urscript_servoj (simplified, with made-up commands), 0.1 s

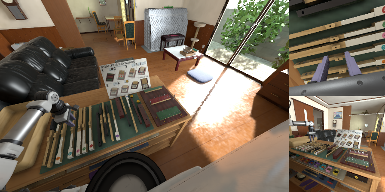R joints -79 87 90 95 93 90 74, 697 282 112, 0 0 -100, -100 0 0, 38. Torso joints 634. Base. Camera 245 -29 667, 65 -25 -72, -37 -93 0
servoj([-1.3864, 1.5155, 1.5689, 1.6658, 1.6280, 1.5771, 1.2961])
rq_move(166)
set_torso([0.634])
set_base([0.000, 0.000, 0.0000])

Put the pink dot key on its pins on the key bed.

servoj([-1.3851, 1.5110, 1.5740, 1.6667, 1.6339, 1.5717, 1.2896])
